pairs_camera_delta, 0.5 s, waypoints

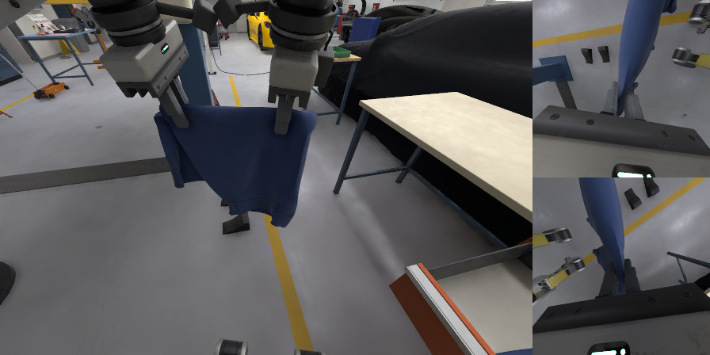R 26 -92 312, -7 53 84, 13 -83 54, 12. L -146 -108 330, 6 55 83, -13 83 -54, 12. Base. Head 6 43. Camera 622, 0 -73 -68

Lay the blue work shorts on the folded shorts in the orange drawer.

R: position x=+0 y=-1 z=+1 rotation rx=-0.1 ry=-0.1 rz=-0.1 grip=-5 | L: position x=+0 y=+0 z=+1 rotation rx=+0.0 ry=-0.2 rz=-0.2 grip=-5 | base forward=+1 left=+0 turn_left=-4.7
